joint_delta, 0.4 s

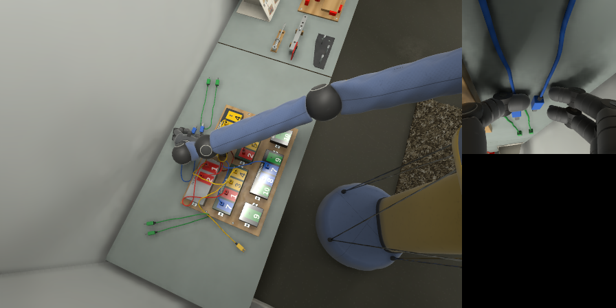R joints 49 8 -45 41 6 -90 29, 1012 -301 861, 7 -62 -78, 98 -12 18, 25, tips 0 -24 159, 15 22 160, -15 23 160. Torso joints 940. Base. Camera 753 169 2005, 6 -32 -95, -100 -5 -5

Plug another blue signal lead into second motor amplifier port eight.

R518487517451514494516499t500501500i500500501m500501500 B500500500
